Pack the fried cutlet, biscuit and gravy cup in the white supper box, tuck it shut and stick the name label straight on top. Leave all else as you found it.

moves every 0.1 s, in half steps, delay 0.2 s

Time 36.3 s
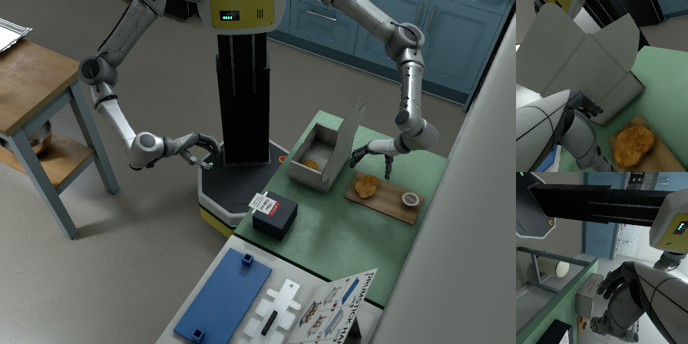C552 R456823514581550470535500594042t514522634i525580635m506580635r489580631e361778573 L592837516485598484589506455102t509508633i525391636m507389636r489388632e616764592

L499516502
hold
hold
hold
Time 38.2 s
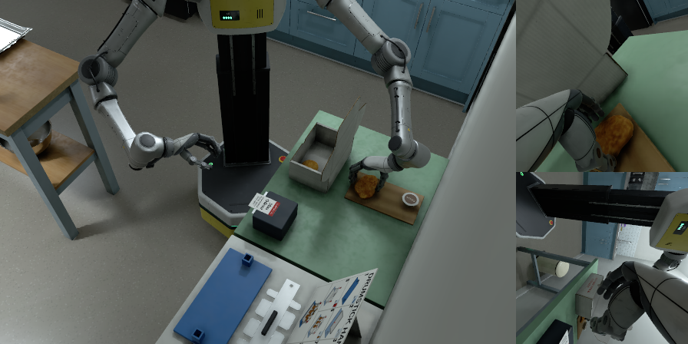C552 R456823515581550470535500594042t514522634i525580635m506580635r489580631e362778573 L591857517485598485585505448070t512491633i524404635m507405635r489405632e606774586

Lt501491500i500499500m500499500
Lt501484499i500501500m500501500
Lt501485499i500505500m500504499
Lt501486499i500506500m500507499
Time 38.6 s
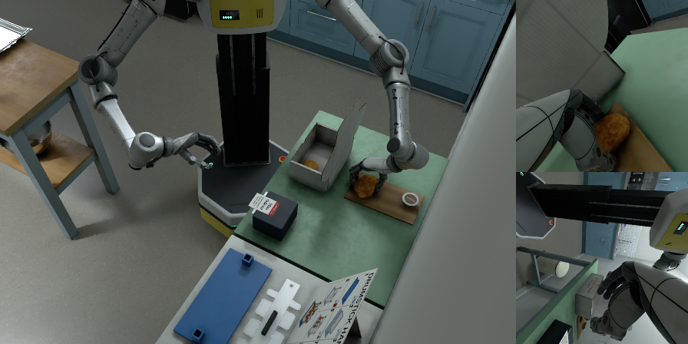C552 R456823515581550470535500594042t514522634i525580635m506580635r489580631e362778573 L591858517485598485585505448065t512490634i525409635m507407636r489413632e605775586

Lt500487499m500508499r500502500
Lt500487499
Lt500487499
Lt500487499
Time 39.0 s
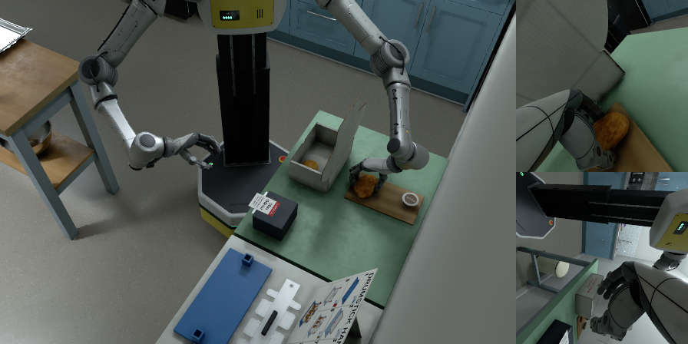C552 R456823515581550470535500594042t514522634i525580635m506580635r489580631e362778573 L591858517485598485585505448061t513487634i525411636m507408635r489413632e605775586

Lt500487499
L500496504t500487499
L498478503t500487499
L497454501500498500500t500488499
L493432496500496500500t500488499r500502500e525468505
L487420490500490500500t500488499
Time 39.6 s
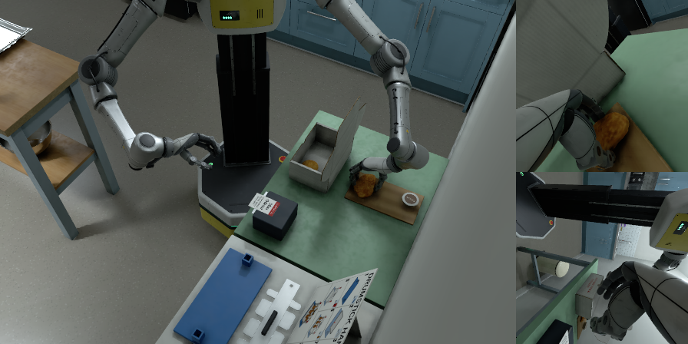C552 R456823514581550470535500594042t514522634i525580635m506580635r489580631e362778573 L591857517486598485585505448060t513486634i525411636m507408635r489414632e606774587

L474406480502484501500t500488499
L466396471503478499500t500488499r500500499
L459390463503474499500t500488499r500499500
L454390460503470499500t500488499e511454485
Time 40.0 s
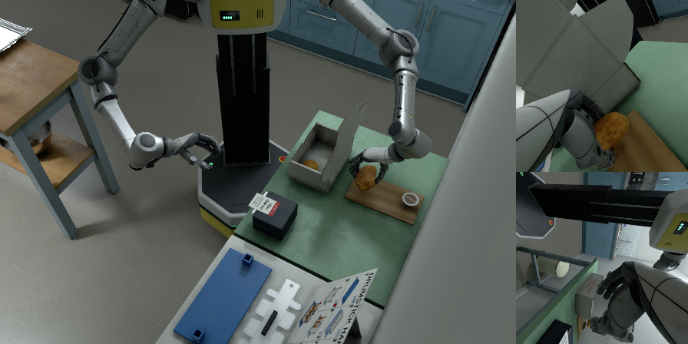C552 R456823515581550470535500594042t514522634i525580635m506580635r489580631e361778573 L587838513488598485590504456060t513486634i525411636m507408635r489415632e614765590

L451390457503468499500t500488499r500501500
L448392458503468499500t500488499
L444392456500466500500t500488499
L442394457500466500500t500488499
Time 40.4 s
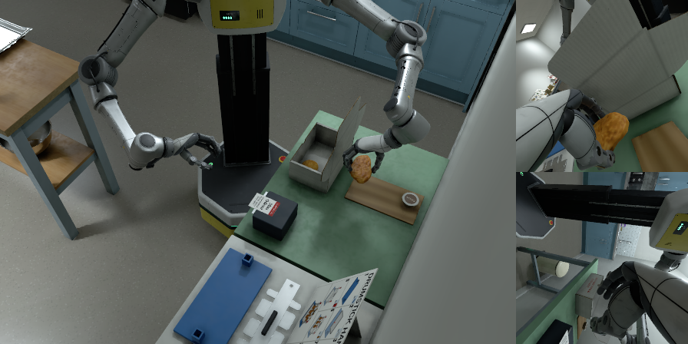C552 R456823515581550470535500594042t514522634i525580635m506580635r489580631e361778573 L579818505493599485597503475060t513486634i525411636m507408635r489414632e616757588

L440396460499466502500t500488499r500499500
L436400463497466501500t500488499
L426406468492468502500t500488499e492462477
L416416477486468504500t500488499r500501500e494472483
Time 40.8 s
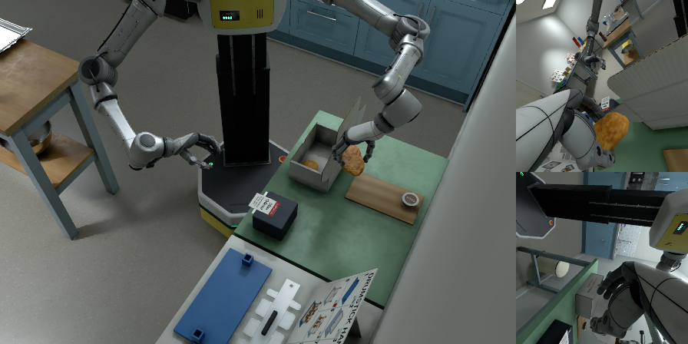C552 R456823515581550470535500594042t514522634i525580635m506580635r489580631e361778573 L566793494498599484600503503060t513486634i525411636m507408635r489415631e616747583

L406452503475474507500t500488499
L400496532465482508500t500488499
L415538562462490510500t500488499
L437568581464492509500t499488499r500499500
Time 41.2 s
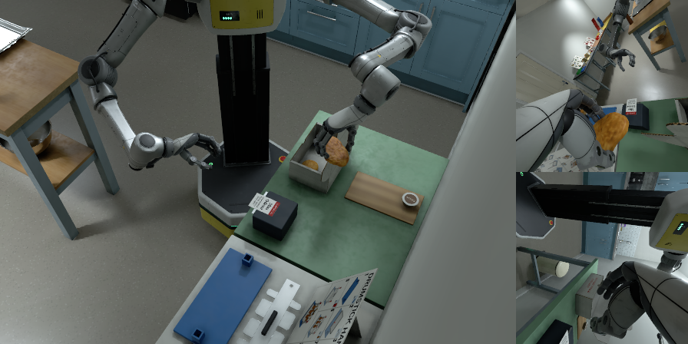C552 R456823514581550470535500594042t514522634i525580635m506580635r489580631e361778573 L550779490500597475597506522060t513486634i525411636m507408635r489415631e616744582

L458586592472488509500t499488499e509618588
L474588596479478509500t499488499e493638600
L492580593489466507500t499488499r500501500e478640605
L506566589498456508500t499488499e463630603
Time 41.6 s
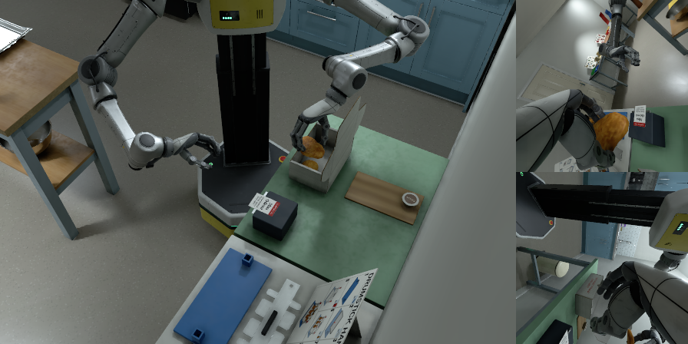C552 R456823515581550470535500594042t514522634i525580635m506580635r489580631e361778573 L534793506498587451593519530060t513486634i525411636m507408635r489414631e619769602

L516550576505450507500t499488499
L522540566510448506500t499488499
L526532559512448507500t499488499r500499500
L529528554513450505500t499488499
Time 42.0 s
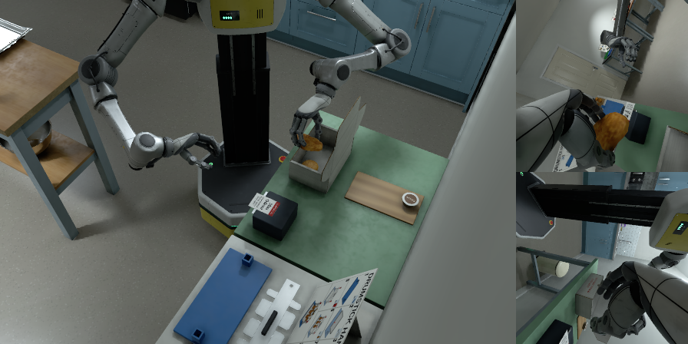C552 R456823515581550470535500594042t514522634i525580635m506580635r489580631e362778573 L536804522507586450580525555060t513486634i525411636m507408635r489415631e614788618

L529524549513450505500t499488499
L530522548515450506500t499488499
L531522546515448506500t499488499r500501500
L532520544516448505500t499488499
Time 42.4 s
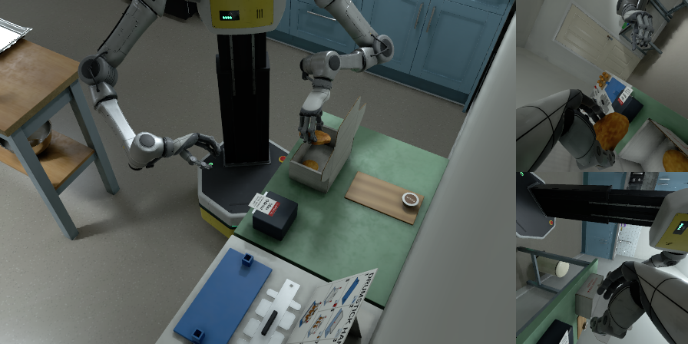C552 R456823515581550470535500594042t514522634i525580635m506580635r489580631e362778573 L542810533518591463553523582060t513486634i525411636m507408635r489414631e604802630

L533522542516450505500t499488499
L536524542516450505500t499488499
L536532542516448505500t499488499
L534540541513450505500t499488499
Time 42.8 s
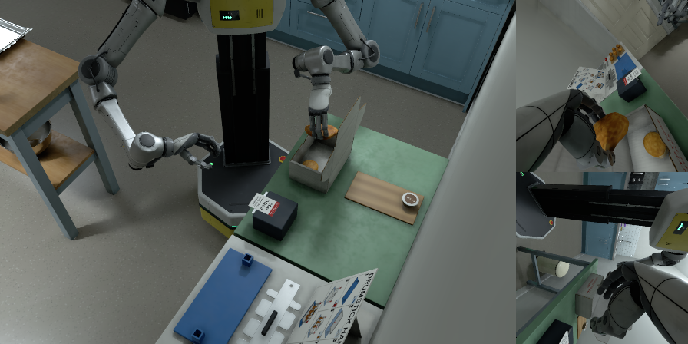C552 R456823515581550470535500594042t514522634i525580635m506580635r489580631e362778573 L549814543522596480518516597060t513486634i525411636m507408635r489415631e594810635

L528552535510460503500t499488499
L520560525509472501500t499488499
L512560516507484500500t499488499
L507550508t499488499
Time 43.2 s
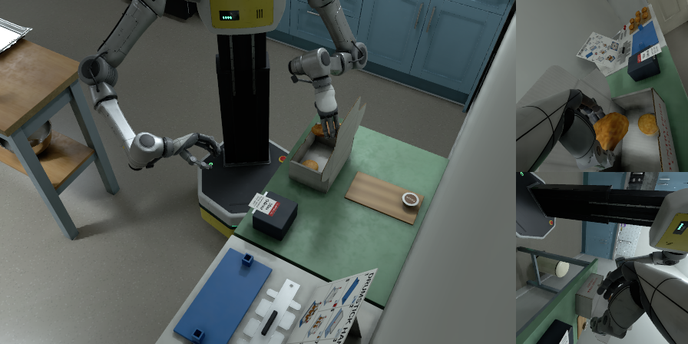C552 R456823515581550470535500594042t514522634i525580635m506580635r489580631e362778573 L555823551521598496483508598060t513486634i525411636m507408635r489415631e584816642

L502528504t499488499
Lt499488499
Lt499488499
Lt499488499
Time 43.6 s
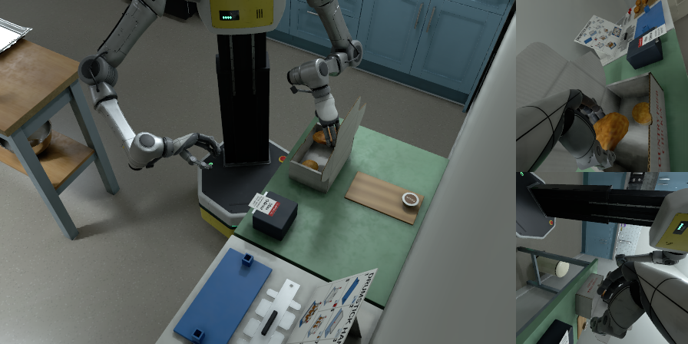C552 R456823515581550470535500594042t514522634i525580635m506580635r489580631e362778573 L557833552521598501476504597060t513486634i525411636m507408635r489415631e581817647

Lt499488499
Lt499488499
L502500504t499488499
Lt499488499
Lt499488499
Lt499488499
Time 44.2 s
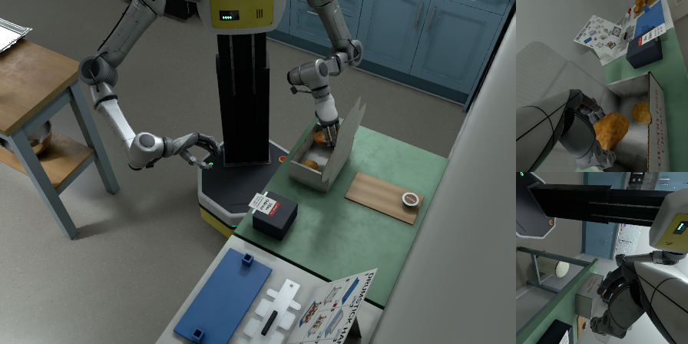C552 R456823515581550470535500594042t514522634i525580635m506580635r489580631e362778573 L557833553521598501476504597060t513486634i525411636m507408635r489415631e582817647

Lt499488498
Lt499488498
L502518501t499488499i499505500
L502552501t499488499e501498519
L501578503t499488499e499498530
L500586504t499488499e495500529
